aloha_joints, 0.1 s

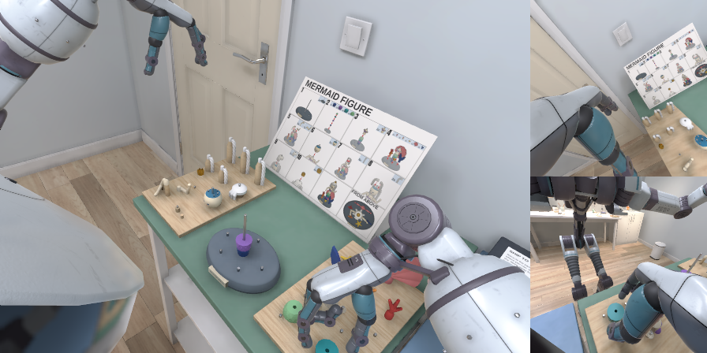R joints 109 36 -74 105 122 -100 -50, 540 -65 53, -29 -27 -92, -67 74 -1, 36, tips 21 19 153, 21 96 154, 8 55 93. L joints 90 78 -13 104 80 -97 17, 636 562 330, 0 0 -100, -100 0 0, 119, tips 21 14 152, 30 -130 154, 6 -130 154. Torso joints 282. Camera 239 -167 609, 57 56 -60, 74 -67 8
[1.569, 1.357, -0.218, 1.823, 1.392, -1.699, 0.296, 1.00, 0.021, 0.014, 0.152, 0.030, -0.130, 0.154, 0.006, -0.130, 0.154, 1.910, 0.627, -1.285, 1.840, 2.128, -1.738, -0.871, 0.30, 0.021, 0.019, 0.153, 0.021, 0.096, 0.154, 0.008, 0.055, 0.093, 0.282]

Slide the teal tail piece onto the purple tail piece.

[1.570, 1.356, -0.219, 1.823, 1.391, -1.700, 0.296, 1.00, 0.021, 0.014, 0.152, 0.030, -0.130, 0.154, 0.006, -0.130, 0.154, 1.903, 0.630, -1.286, 1.847, 2.123, -1.734, -0.870, 0.30, 0.021, 0.020, 0.153, 0.021, 0.096, 0.154, 0.009, 0.055, 0.092, 0.282]
